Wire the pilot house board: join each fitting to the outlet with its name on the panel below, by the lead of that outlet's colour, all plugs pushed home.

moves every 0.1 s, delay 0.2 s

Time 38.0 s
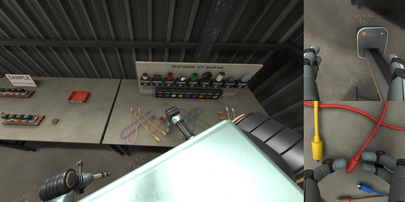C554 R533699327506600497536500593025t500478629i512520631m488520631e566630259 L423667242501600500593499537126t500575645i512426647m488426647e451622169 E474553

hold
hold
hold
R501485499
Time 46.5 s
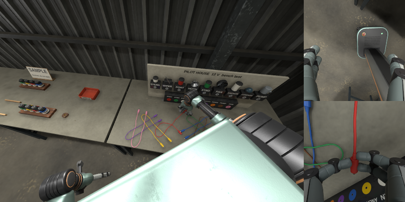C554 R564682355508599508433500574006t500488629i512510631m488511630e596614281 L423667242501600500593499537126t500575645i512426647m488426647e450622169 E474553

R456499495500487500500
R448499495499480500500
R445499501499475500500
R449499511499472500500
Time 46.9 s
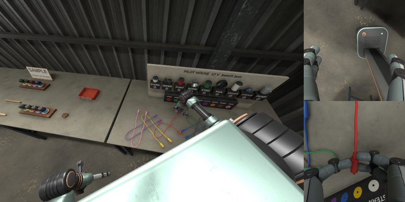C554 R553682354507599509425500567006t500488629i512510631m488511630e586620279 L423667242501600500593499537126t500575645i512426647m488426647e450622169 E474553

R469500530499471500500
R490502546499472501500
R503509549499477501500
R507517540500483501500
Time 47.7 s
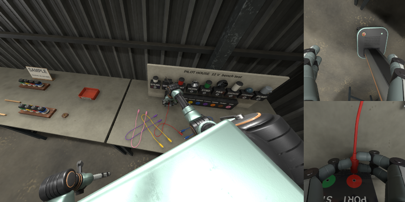C554 R535689377501600508400500507006t500488629i512510631m488511630e560622297 L423667242501600500593499537126t500575645i512426647m488426647e450622168 E474553

R500499499501500500500
hold
hold
hold
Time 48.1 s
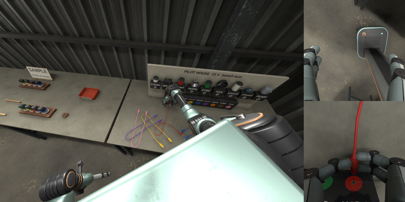C554 R535692379501600508400500507006t500488629i512510631m488511630e559621300 L423667242501600500593499537126t500575645i512426647m488426647e451622169 E474553

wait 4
R501499499
hold
hold
hold
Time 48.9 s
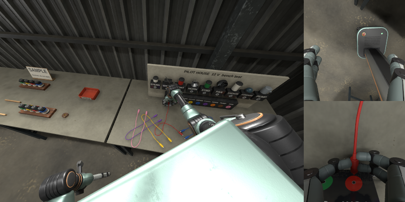C554 R535692379501600508400500507006t500488629i512510631m488511630e558621299 L423667242501600500593499537126t500575645i512426647m488426647e451622169 E474553

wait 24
R500499500
R501499505
R502498510500501501500
R502498512
R502499510
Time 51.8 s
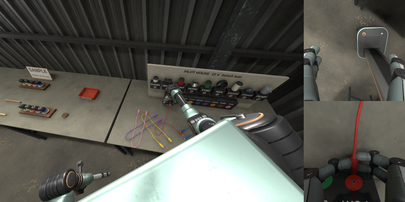C554 R535692381501600508400500507006t500488629i512510631m488511630e558621300 L423667242501600500593499537126t500575645i512426647m488426647e451622169 E474553

R501499508
R502498507
R501497507502500500500
R502497507503500499500
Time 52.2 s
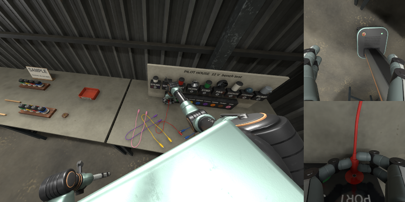C554 R536692385500600508400500507006t500488629i512510631m488511630e556618305 L423667242501600500593499537126t500575645i512426647m488426647e451622169 E474553

R502496509504500499500
R502496511504500500500
R502495512504500500500t500524481i500479485m500477485
R503495513
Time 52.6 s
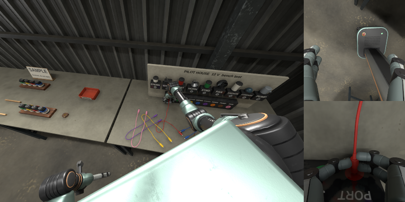C554 R536692388501599511400500507006t500488629i512510631m488512631e556617307 L423667242501600500593499537126t500575645i512426647m488426647e451622169 E474553

R502496510
hold
R501496505
R501497502
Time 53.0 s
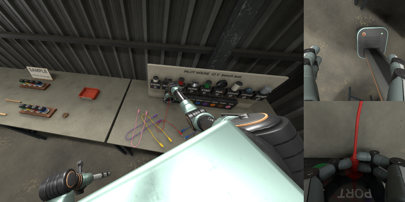C554 R537692389501599512400500507006t500488629i512510631m488512631e556617307 L423667243501600500593499537126t500575645i512426647m488426647e451622170 E474553

R500497499
R500498498
R500498497
hold
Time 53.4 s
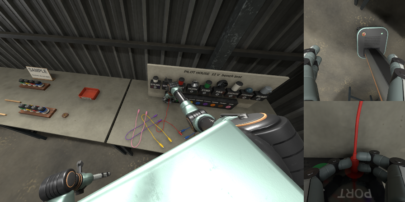C554 R536692388501599514400500507006t500488629i512510631m488512631e556618305 L423667242501600500593499537126t500575645i512426647m488426647e451622169 E474553

hold
Ri500478485
Rt500517488i500485490m500484490
Rt500503496i500499496m500498496
Rt500491501i500509499m500508499
Rt500489502i500511500m500510500
Rt500489502i500511501m500510501
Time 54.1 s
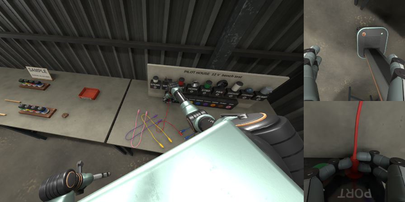C554 R536692388501599514400500507007t500488629i512511631m488512631e557618304 L423667242501600500593499537126t500575645i512426647m488426647e451622168 E474553

Rt500495500i500505501m500504501
Rt500500499i500501500
R500497499
R499487492
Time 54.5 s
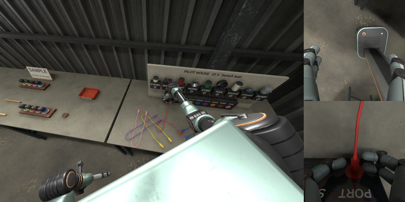C554 R536691388501599514400500507028t500477630i512522631m488522631e557618304 L423667242501600500593499537126t500575645i512426647m488426647e451622169 E474553

R499477483500498500500
R501476467500487500500
R505482453500474500500
R512490446500464500500
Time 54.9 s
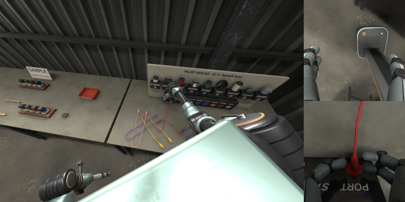C554 R536687384501599514400500506027t500478629i512522631m488521631e560620301 L423667242501600500593499537126t500575645i512426647m488426647e451622168 E474553

R517496446500458500500
R518499451500457500500
R517501455499457500500
R516501456499456501500
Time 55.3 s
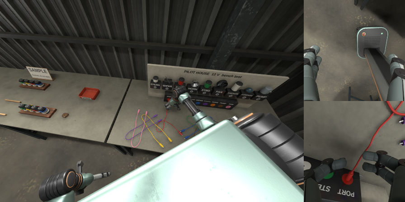C554 R540682364495599513409501459027t500478629i512522631m488521631e578623285 L423667242501600500593499537126t500575645i512426647m488426647e451622169 E474553

R517501456500455501500
R518500455500455500500
R517500454500457500500
R518500451500458501500
